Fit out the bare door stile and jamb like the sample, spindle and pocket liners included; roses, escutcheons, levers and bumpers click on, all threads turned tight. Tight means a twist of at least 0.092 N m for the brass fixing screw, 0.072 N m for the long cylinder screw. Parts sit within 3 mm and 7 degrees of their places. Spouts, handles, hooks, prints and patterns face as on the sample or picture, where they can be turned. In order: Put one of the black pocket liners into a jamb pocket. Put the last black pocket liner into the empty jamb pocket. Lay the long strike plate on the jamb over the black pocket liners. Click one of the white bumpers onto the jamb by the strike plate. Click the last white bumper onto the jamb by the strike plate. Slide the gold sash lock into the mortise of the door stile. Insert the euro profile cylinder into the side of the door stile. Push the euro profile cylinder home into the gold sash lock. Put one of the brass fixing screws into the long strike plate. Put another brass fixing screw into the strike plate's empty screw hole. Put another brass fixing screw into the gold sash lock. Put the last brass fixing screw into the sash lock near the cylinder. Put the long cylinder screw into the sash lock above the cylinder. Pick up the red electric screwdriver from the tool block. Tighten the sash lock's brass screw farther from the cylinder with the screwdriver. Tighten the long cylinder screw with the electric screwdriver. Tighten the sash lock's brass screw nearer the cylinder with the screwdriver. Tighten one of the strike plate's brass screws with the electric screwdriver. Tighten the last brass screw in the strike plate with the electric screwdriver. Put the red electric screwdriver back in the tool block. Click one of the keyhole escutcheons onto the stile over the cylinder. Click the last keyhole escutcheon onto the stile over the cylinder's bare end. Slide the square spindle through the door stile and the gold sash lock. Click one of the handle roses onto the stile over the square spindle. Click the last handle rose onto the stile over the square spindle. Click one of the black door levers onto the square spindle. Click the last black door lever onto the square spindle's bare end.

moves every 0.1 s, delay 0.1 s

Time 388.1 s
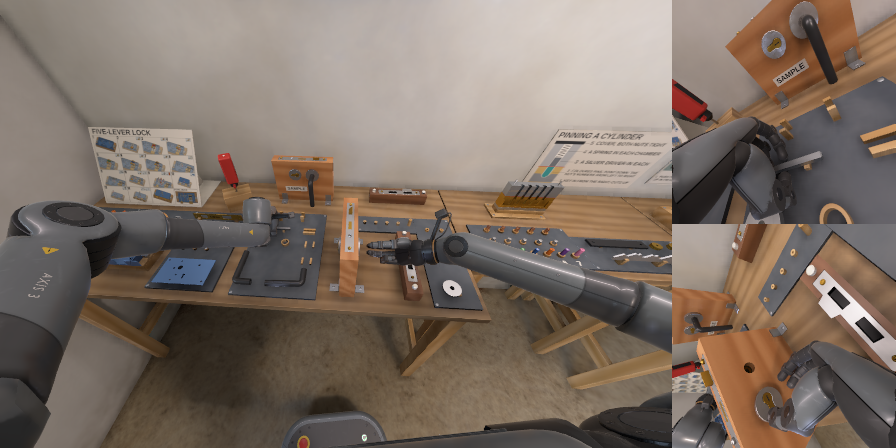C545 R529623351400499505501589546038t517519624i526574624m506574624r487540566e624570266 L445651394500600503526503403007t517470608i525437609m506456575r487459566e412557301

Lt500495500i500505500
Li500505500
Lt500498500i500505500
Lt500497499i500506499
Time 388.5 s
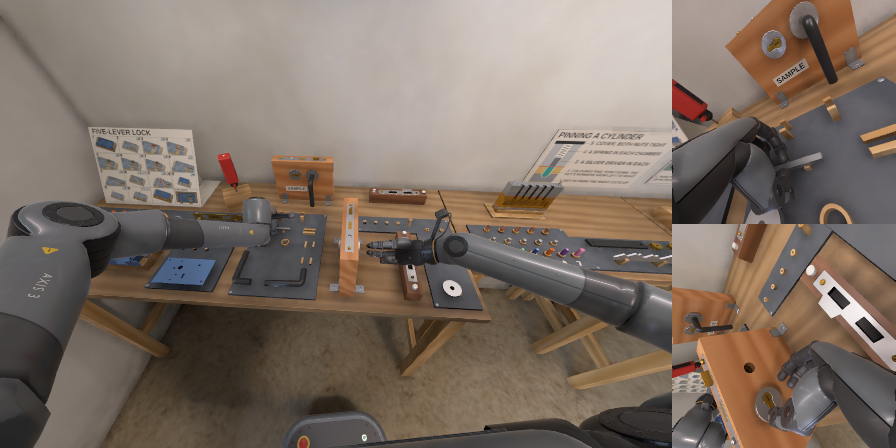C545 R529623351400499505501589546038t517519624i526574624m506574624r487540566e624570266 L445651394500600503526503403000t518465608i525444609m506456575r487459566e412557301

Lt500500499i500501499
Lt500498498i500503498m500500498r500500499
Lt501496497i500504497m500500497r500500497
hold
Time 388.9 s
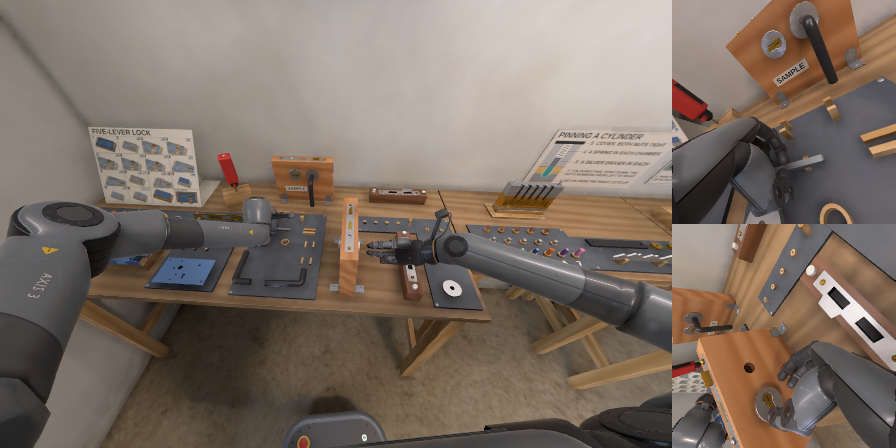C545 R529623351400499505501589546038t517519624i526574624m506574624r487540566e624570266 L445651394500600503526503403000t517465608i525445609m506456575r487459566e412557301

Lt501495498i500505497m500500497r500500497
Lm500500497r500500497
Lm500500497
Lm500500497r500500497
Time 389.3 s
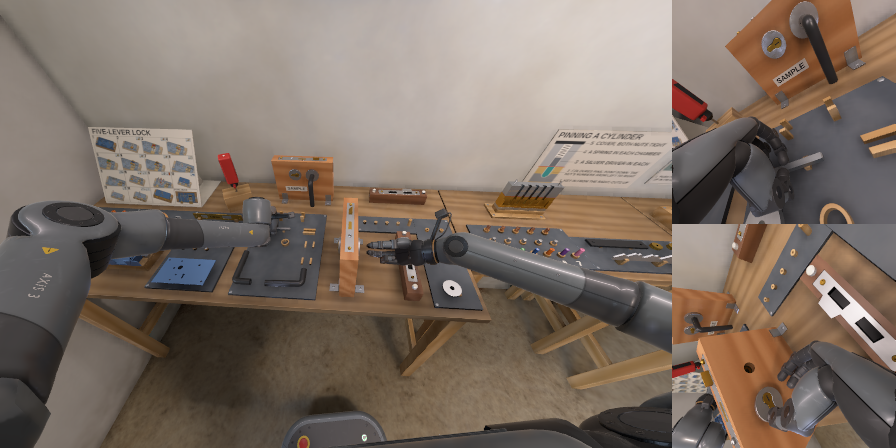C545 R529623351400499505501589546038t517519624i526574624m506574624r487540566e624570266 L445651394500600503526503403000t517465607i525446609m506456570r487459562e412557301

hold
L500497500m500500497r500499497
L500492500e499492500
L500487500m500500497r500499498e498489500
L500483499e497487500
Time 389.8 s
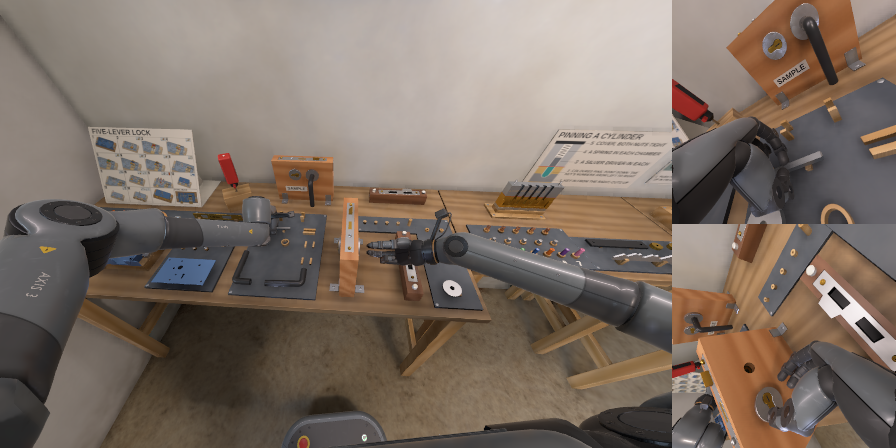C545 R529623351400499505501589546038t517519624i526574624m506574624r487540566e624570266 L445649394500600503526503403000t517465607i525446609m506456567r487458558e412556301

L504481496
L513477492m500499498r500499499
L524476485
L535477478
